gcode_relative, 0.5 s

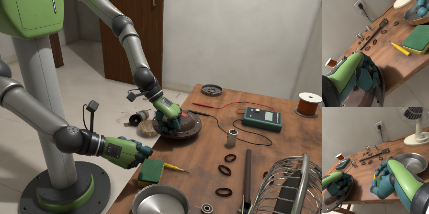R 731 -153 821, 8 86 -51, 100 -7 3, 5, tips 18 33 107, 18 61 108, 6 44 74, -10 40 66, -22 39 59. L 720 16 766, 9 1 -100, -100 -3 -9, 0, tips 17 -35 106, 19 -54 108, 6 -44 68, -10 -41 61, -22 -41 55. Camera 1103 -649 1318, -47 73 -50, 84 54 1

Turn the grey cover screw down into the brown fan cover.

T1 G91 G1 X0.0 Y0.1 Z0.0 A0.0 B0.0 C0.0 S4.8
T2 G91 G1 X-0.4 Y-0.7 Z-0.7 A0.1 B0.0 C-13.6 S0.0
T2 M100 (thumb) -0.2 7.7 3.1
T2 M100 (index) -1.9 -8.8 4.4
T2 M100 (middle) 0.0 1.0 0.5
T2 M100 (ring) 0.0 0.5 0.2
T2 M100 (little) -0.2 0.0 1.2
